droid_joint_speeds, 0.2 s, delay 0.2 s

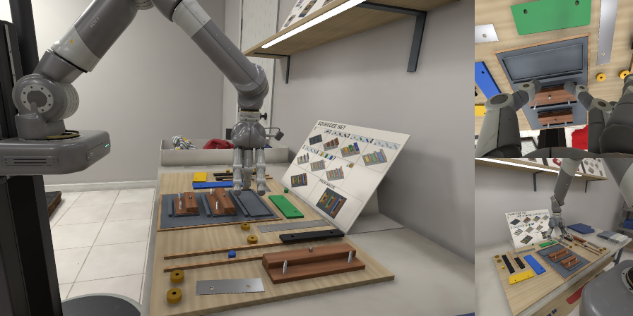R joints -5 33 -16 103 -3 54 67, 598 -63 102, -1 0 -100, -12 -99 0, 44, tips 0 -37 176, 30 124 157, 0 30 178, -30 121 161. Torso joints 734. Base. Camera 449 -776 341, 16 96 -23, 99 -16 4

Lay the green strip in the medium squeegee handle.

[-0.11, 0.19, -0.21, -0.30, 0.19, 0.19, 0.74, 0.78, 0.000, 0.011, -0.002, 0.000, -0.002, 0.003, 0.000, 0.005, -0.002, 0.000, 0.000, 0.000, 0.000, 0.000, 0.000, 0.00]
